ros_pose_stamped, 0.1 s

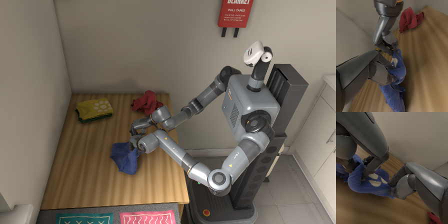R 610 -58 93, 17 -3 -99, 97 -17 17, 2, tips 12 35 124, 24 51 125, 6 55 125, -13 49 121. L 607 40 93, 11 -10 -99, -38 92 -13, 1, tips 16 -38 124, 24 -55 126, 6 -55 126, -13 -49 122. Base. Camera 641 967 1156, -14 -75 -65, -99 12 8
right_pose: {position: {x: 0.6100, y: -0.0577, z: 0.0928}, orientation: {x: 0.762, y: 0.642, z: 0.055, w: 0.064}}
right_gripper: {position: 0.0017}
right_thumb: {thumb_x: 0.0123, thumb_y: 0.0346, thumb_z: 0.1236}
right_index: {index_x: 0.0238, index_y: 0.0507, index_z: 0.1250}
right_middle: {middle_x: 0.0056, middle_y: 0.0549, middle_z: 0.1251}
right_ring: {ring_x: -0.0127, ring_y: 0.0486, ring_z: 0.1215}
left_pose: {position: {x: 0.6072, y: 0.0399, z: 0.0931}, orientation: {x: -0.197, y: 0.978, z: -0.060, w: 0.045}}
left_gripper: {position: 0.0009}
left_thumb: {thumb_x: 0.0159, thumb_y: -0.0376, thumb_z: 0.1241}
left_index: {index_x: 0.0241, index_y: -0.0549, index_z: 0.1261}
left_middle: {middle_x: 0.0056, middle_y: -0.0549, middle_z: 0.1264}
left_ring: {ring_x: -0.0127, ring_y: -0.0486, ring_z: 0.1216}
base: {forward: 0.0000, left: 0.0000, turn_left: 0.000}

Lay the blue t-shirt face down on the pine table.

right_pose: {position: {x: 0.5954, y: -0.0582, z: 0.0776}, orientation: {x: 0.763, y: 0.642, z: 0.044, w: 0.058}}
right_gripper: {position: 0.0000}
right_thumb: {thumb_x: 0.0217, thumb_y: 0.0703, thumb_z: 0.1072}
right_index: {index_x: 0.0219, index_y: 0.0295, index_z: 0.1145}
right_middle: {middle_x: 0.0056, middle_y: 0.0441, middle_z: 0.1201}
right_ring: {ring_x: -0.0124, ring_y: 0.0470, ring_z: 0.1207}
left_pose: {position: {x: 0.5926, y: 0.0395, z: 0.0779}, orientation: {x: -0.197, y: 0.978, z: -0.057, w: 0.036}}
left_gripper: {position: 0.0000}
left_thumb: {thumb_x: 0.0213, thumb_y: -0.0728, thumb_z: 0.1064}
left_index: {index_x: 0.0222, index_y: -0.0306, index_z: 0.1151}
left_middle: {middle_x: 0.0056, middle_y: -0.0406, middle_z: 0.1190}
left_ring: {ring_x: -0.0132, ring_y: -0.0480, ring_z: 0.1212}
